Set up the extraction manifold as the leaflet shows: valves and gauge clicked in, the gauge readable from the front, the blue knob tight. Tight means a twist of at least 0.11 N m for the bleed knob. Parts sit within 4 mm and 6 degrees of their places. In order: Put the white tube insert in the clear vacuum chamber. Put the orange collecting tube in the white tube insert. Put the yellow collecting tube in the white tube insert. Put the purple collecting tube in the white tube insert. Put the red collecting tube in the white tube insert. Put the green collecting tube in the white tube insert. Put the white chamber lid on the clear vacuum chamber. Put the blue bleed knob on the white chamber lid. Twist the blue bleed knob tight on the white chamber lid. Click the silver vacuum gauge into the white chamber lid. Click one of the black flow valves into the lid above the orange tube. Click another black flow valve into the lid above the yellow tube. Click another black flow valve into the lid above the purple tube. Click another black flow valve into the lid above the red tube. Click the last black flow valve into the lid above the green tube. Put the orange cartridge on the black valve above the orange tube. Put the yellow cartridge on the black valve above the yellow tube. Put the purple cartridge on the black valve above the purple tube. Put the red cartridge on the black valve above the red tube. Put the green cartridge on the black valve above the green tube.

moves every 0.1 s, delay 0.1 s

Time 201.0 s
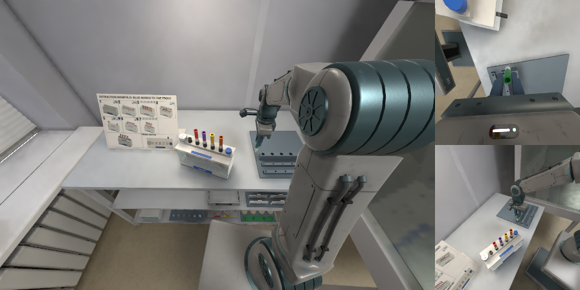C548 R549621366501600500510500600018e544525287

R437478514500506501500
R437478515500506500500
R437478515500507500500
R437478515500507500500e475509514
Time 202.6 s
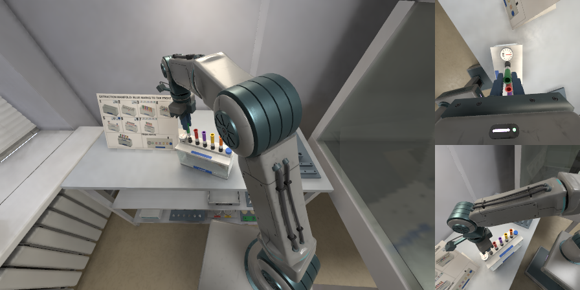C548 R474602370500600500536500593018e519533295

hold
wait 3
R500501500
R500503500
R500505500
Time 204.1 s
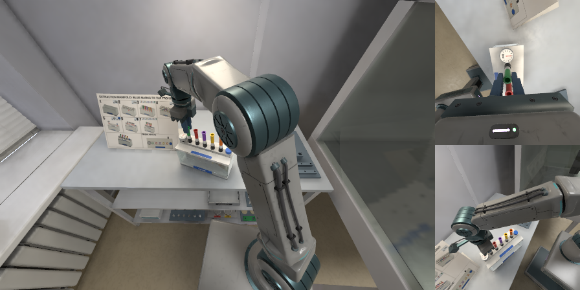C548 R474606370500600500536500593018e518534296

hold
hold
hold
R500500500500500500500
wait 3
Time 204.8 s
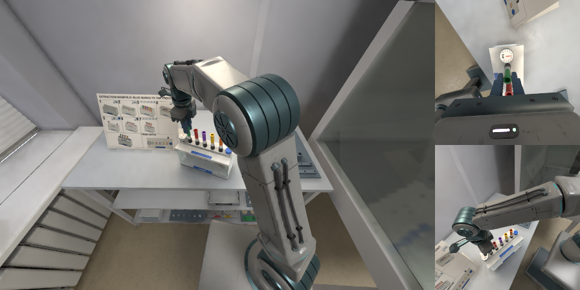C548 R474606370500600500536500593018e518534296

R500500500500500500515
R500500500500500500513
hold
hold
R501495500
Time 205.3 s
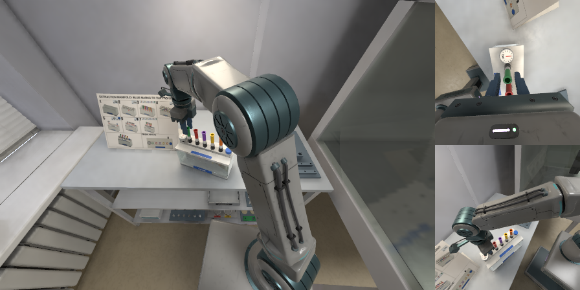C548 R474607370500600500536500593031e518534296

R501485500500501499500
R502471500
R504460501500500500500
R513457502
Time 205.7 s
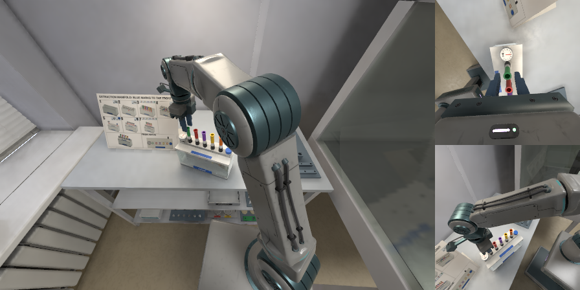C548 R475601370500600500537500593031e519533295

R527464504
R535476504
R532487504
R521494502
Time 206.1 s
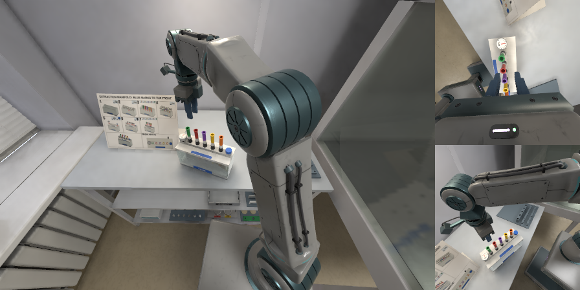C548 R484586372500600500537500593031e523531293

R509497501
hold
hold
hold
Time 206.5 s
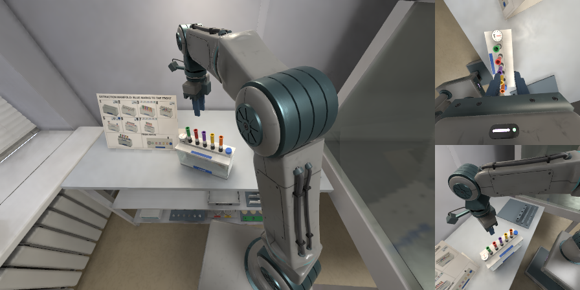C548 R489584372500600500537500593031e526530293

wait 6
R501500500
hold
hold
R500500500
hold
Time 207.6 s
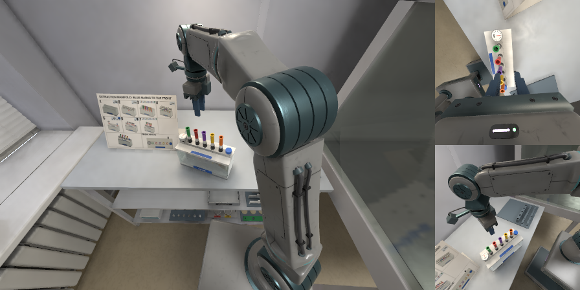C548 R489584372500600500537500593031e526530293

hold
hold
hold
hold
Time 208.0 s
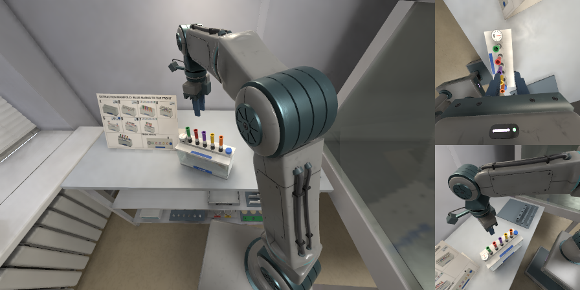C548 R489584372500600500537500593031e526530293

done
